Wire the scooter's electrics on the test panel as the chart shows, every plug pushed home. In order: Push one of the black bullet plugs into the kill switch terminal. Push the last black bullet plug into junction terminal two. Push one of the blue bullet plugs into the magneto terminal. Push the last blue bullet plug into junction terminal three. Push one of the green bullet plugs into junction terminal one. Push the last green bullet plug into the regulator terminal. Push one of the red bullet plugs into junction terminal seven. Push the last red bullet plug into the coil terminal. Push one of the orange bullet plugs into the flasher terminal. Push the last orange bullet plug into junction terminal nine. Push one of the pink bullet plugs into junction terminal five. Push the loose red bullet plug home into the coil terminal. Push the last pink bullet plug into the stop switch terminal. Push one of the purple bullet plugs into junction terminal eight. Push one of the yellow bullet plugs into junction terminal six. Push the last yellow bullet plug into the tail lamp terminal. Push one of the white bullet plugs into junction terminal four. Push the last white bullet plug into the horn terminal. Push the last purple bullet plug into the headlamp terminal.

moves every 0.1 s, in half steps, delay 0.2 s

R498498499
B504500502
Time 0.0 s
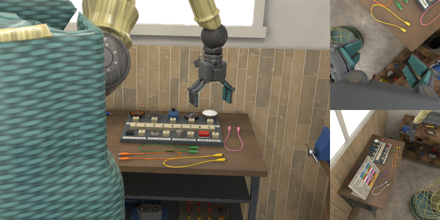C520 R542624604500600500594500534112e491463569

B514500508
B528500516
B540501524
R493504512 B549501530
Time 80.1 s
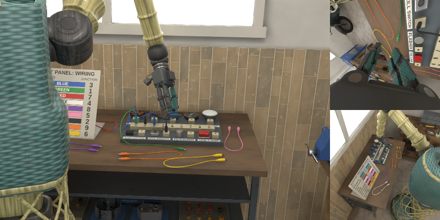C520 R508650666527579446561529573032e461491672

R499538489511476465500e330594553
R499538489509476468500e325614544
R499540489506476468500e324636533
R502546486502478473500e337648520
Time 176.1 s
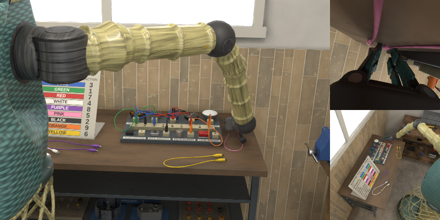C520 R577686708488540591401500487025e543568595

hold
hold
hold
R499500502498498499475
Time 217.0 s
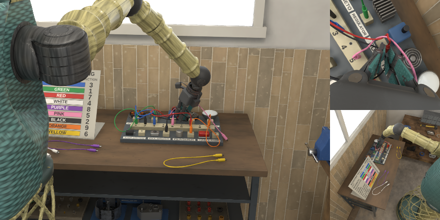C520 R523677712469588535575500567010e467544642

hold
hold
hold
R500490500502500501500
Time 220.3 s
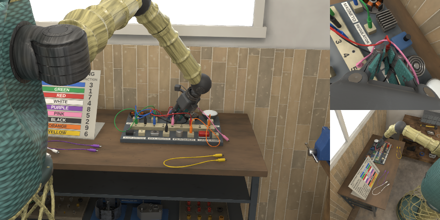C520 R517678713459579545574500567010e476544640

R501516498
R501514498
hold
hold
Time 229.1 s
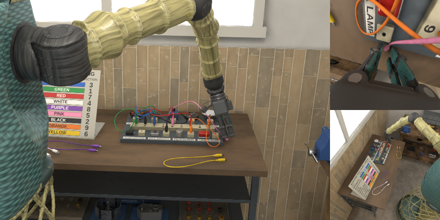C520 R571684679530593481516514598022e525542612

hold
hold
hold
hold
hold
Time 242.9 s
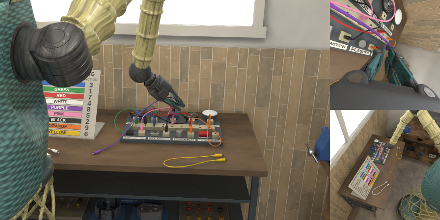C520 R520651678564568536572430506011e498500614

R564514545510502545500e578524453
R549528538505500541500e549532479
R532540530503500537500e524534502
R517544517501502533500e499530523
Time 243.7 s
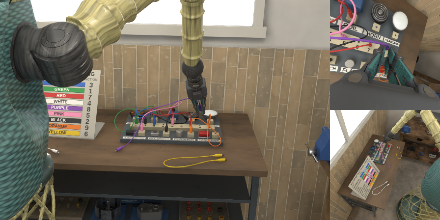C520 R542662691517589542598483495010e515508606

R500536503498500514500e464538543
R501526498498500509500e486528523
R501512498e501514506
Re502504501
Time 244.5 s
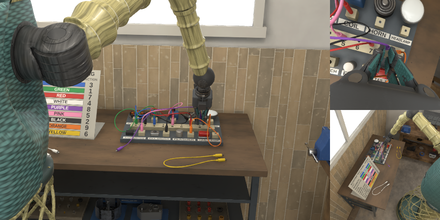C520 R543673692502592540600500495010e502517620

hold
hold
hold
hold
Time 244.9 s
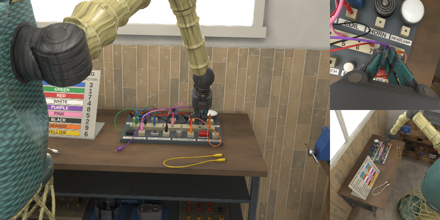C520 R543673692502592540600500495010e502517620

R497508500
R497516500
R500516500
R500512500
R498512499
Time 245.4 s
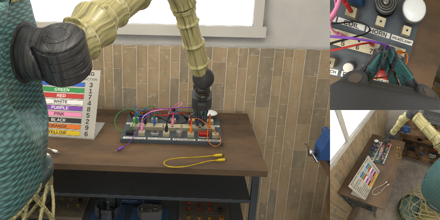C520 R542675692502592540600500495010e503518621

R498512499500502500500
R498516499
R498518499
R498518499
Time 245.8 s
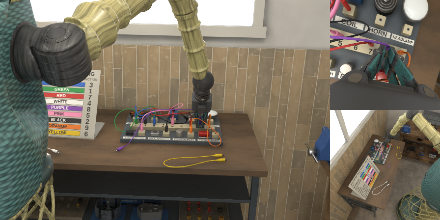C520 R543676692502591541600500494011e505520620

R498520499
hold
hold
hold
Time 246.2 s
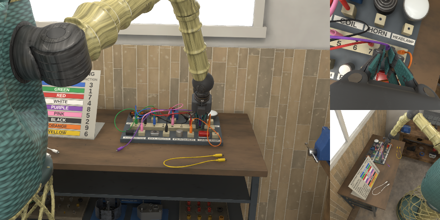C520 R543678692502591542600500494010e507521619

R500506500
R500502500497500500515
hold
hold
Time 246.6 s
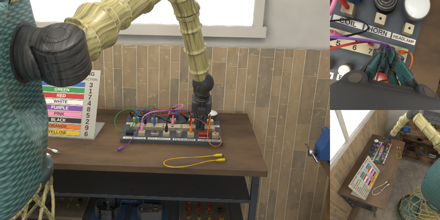C520 R543678692502591541600500494010e507521620

hold
hold
hold
R499474494
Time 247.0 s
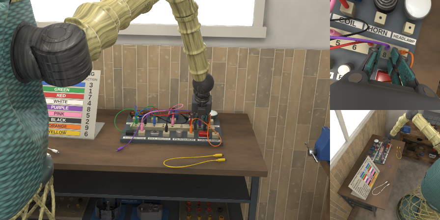C520 R543679692502591541600500494026e505521621

R499450489501498498500
R497442485504494495500
R497452482506492492500
R498458483508490491500
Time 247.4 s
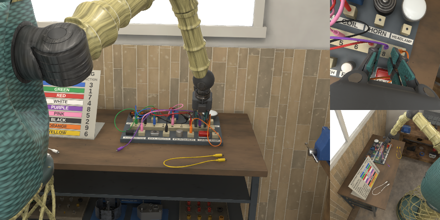C520 R543674691502591541600500495026e504517619

R501462483508488491506
R500470484505488491500
R499478486505490491500
R495484491505490491500
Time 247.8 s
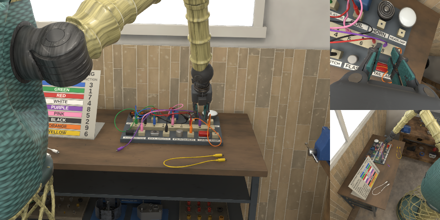C520 R543664687505589546600493502031e520509602

R499484489506492490500
R501486490506492490500
R502486488506490490500
R498486490505490491500
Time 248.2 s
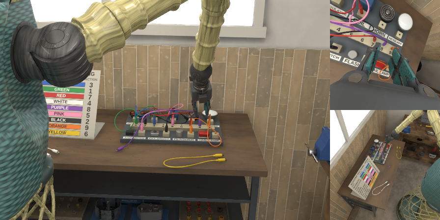C520 R542660684509587549599485509032e539514583

R499486489506490490500
R499480476508482478500
R503472456510474464500
R504468446506470455500
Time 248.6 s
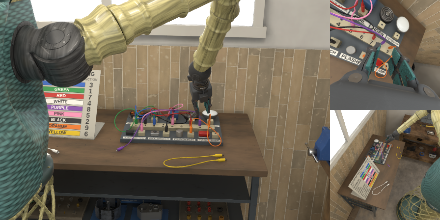C520 R542657682512584553596477515032e548519572

R502474442501470452500
R499484442497472451500
R499492442493474450500e495482491
R501496443487476450500e481464513
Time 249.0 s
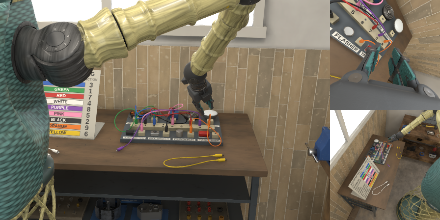C520 R544651671524576560579448533032e556522556

R503500443481480451500
R505508444477482450500
R507514445474484450500
R505520450470486452500
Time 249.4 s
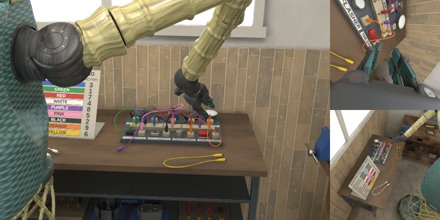C520 R544650659540569560548428550032e553516557

R503522453466488453500
R500526456463490454500
R501532462462492455500
R502538470459494458500
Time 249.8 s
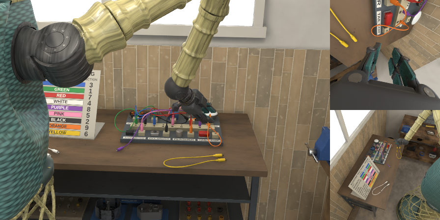C520 R545654648557563552515430570032e541508575

R502542476457496458500
R500544482455498460500
R497546485454500461500
R498546490453502463500
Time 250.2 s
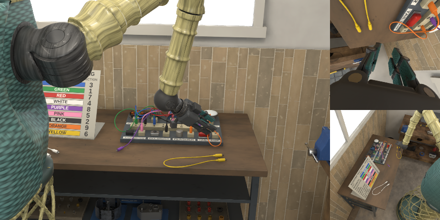C520 R545661641573556539491452587032e522511602

R497550495453502466500e398576594
R496550499464502475500e411574575
R496548499477504486500e436564551
R497530500490502494500e464540527
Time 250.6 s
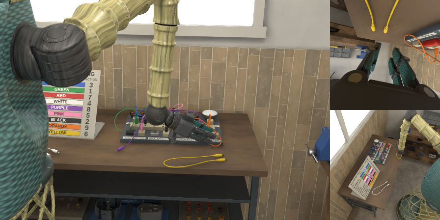C520 R545671639587545522481488598032e499525625

R498510499e487516510
Re499502502
hold
R500500500
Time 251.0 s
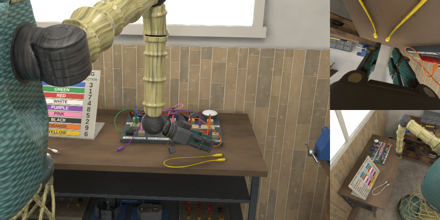C520 R545678639590541517482500598032e491534632

R513508503
R529516506498502499500
R536520507
R538520508500502500490
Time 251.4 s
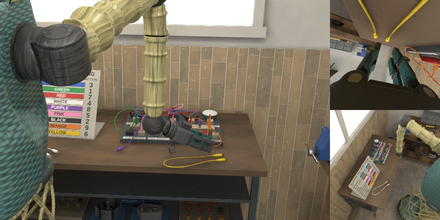C520 R546679639590541517482500598032e491535632

R527522505e519522495
R516524503
R506520502
R500512500
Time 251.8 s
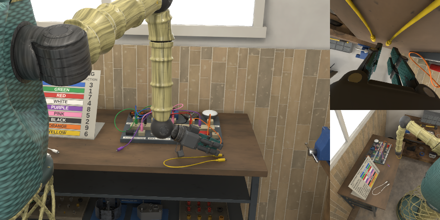C520 R554683641590541515484500599022e495540632

R498506499
R498504499500500500478
hold
hold
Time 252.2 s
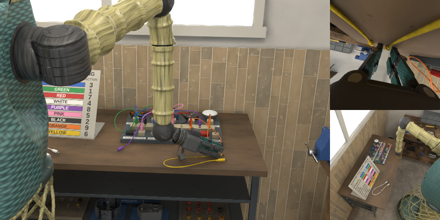C520 R555686641590540515484500599022e495543632

hold
hold
hold
R500476500
R499446502500500503500e504440485
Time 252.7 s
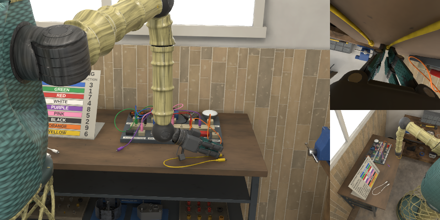C520 R555686641591540515484500599010e495543633

R493414505506506508500e513400469
R489398509513516516500e523378451
R486404517521526525500e533374436
R482424524528532532500e546392426
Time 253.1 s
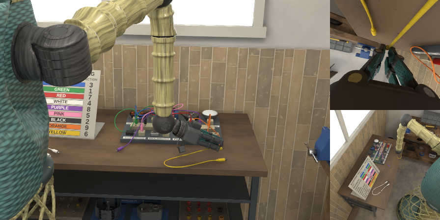C520 R554676641589542515485498599010e496531629

R477440530531536534500e553412421
R473448535530538536500e553430424
R467456540530538536500e551448430
R461464546533536535500
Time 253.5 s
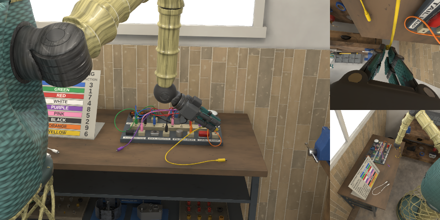C520 R550658646581559506510478597010e505508614

R459474546533536535500
R459482549533538535500
R459492549532538537500e554508454
R459496549530538536500e556516455
